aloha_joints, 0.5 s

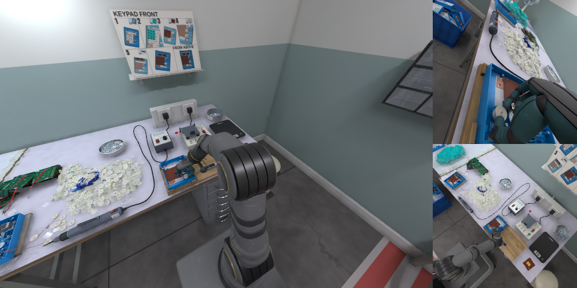R joints 4 9 -6 118 48 50 -100, 440 43 27, -1 0 -100, 50 87 0, 9, tips 15 23 91, 15 54 92, 5 37 55. Torso joints 339. Base. Head -29 41. Camera 13 118 580, 66 -37 -66, -49 -87 0
[0.064, 0.159, -0.102, 2.052, 0.844, 0.880, -1.750, 0.12, 0.015, 0.023, 0.091, 0.015, 0.054, 0.092, 0.005, 0.037, 0.055, 0.339, 0.000, 0.000, 0.000, -0.507, 0.715]

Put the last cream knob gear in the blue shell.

[0.065, 0.159, -0.102, 2.052, 0.844, 0.881, -1.751, 0.23, 0.014, 0.016, 0.091, 0.015, 0.059, 0.092, 0.005, 0.037, 0.056, 0.339, 0.000, 0.000, 0.000, -0.506, 0.715]
